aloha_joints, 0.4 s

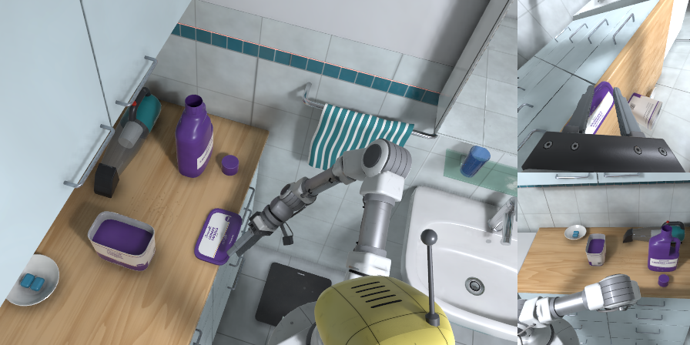R joints 45 62 34 114 23 33 -46, 407 62 40, -4 73 -69, -3 69 73, 36. Torso joints 417. Camera -150 408 1388, 47 -33 -82, -47 -88 8
[0.782, 1.082, 0.587, 1.994, 0.400, 0.571, -0.807, 0.45, 0.417]

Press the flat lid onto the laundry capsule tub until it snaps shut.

[0.962, 1.529, 0.628, 1.673, 0.388, 1.021, -1.002, 0.45, 0.417]
